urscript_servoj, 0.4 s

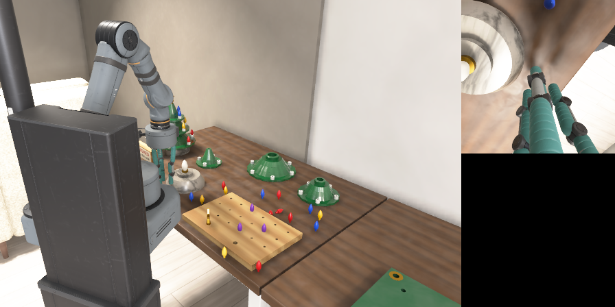R joints -77 87 22 130 -9 32 25, 372 103 58, 0 0 -100, -68 -73 0, 29. Torso joints 732. Base. Camera -592 -502 664, 85 32 -41, 36 -93 1
servoj([-1.3372, 1.5126, 0.3811, 2.2736, -0.1518, 0.5621, 0.4426])
rq_move(197)
set_torso([0.732])
set_base([0.000, 0.000, 0.0000])

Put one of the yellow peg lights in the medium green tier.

servoj([-1.3475, 1.5258, 0.4684, 2.2845, -0.1220, 0.4478, 0.4701])
set_base([0.000, 0.000, -0.0001])
